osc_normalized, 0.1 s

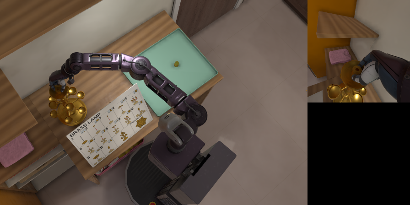R 620 127 345, -23 36 -91, 85 53 -1, 10, tips 12 23 104, 13 54 105, 6 37 53, -9 36 47, -19 36 42. Base. Camera 28 262 1688, 16 -27 -95, -75 -66 6

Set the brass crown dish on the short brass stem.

[-0.004, 0.005, -0.008, 0.000, 0.000, 0.000, 1.00, 0.000, 0.000, 0.000, 0.000, 0.000, 0.000, 0.000, 0.000, 0.000, 0.000, 0.000, 0.000, 0.000, 0.000, 0.000, 0.000, 0.000, 0.000]
